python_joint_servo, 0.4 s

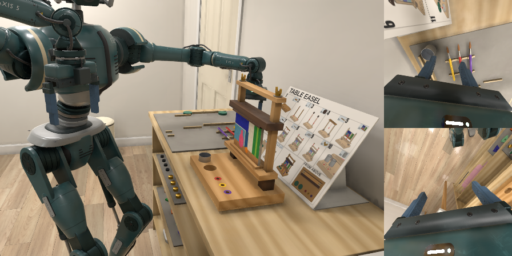R joints -11 125 25 134 122 -74 51, 302 -264 266, 0 0 -100, 0 100 0, 110. L joints 80 60 -80 74 -95 90 -57, 515 436 127, -1 0 -100, -94 -33 1, 56. Torso joints 394. Base. Camera 887 -739 483, -46 83 -33, 87 49 4
right.servo_j([-0.198, 2.178, 0.434, 2.338, 2.134, -1.294, 0.882])
right.gripper.move(0.110)
left.servo_j([1.391, 1.043, -1.403, 1.287, -1.658, 1.564, -0.994])
left.gripper.move(0.056)
torso.move(0.394)
base.move(0.000, 0.000, 0.000)

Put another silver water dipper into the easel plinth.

right.servo_j([-0.201, 2.177, 0.432, 2.340, 2.130, -1.291, 0.883])
left.servo_j([1.409, 0.867, -1.427, 0.875, -1.670, 1.518, -1.459])
torso.move(0.395)
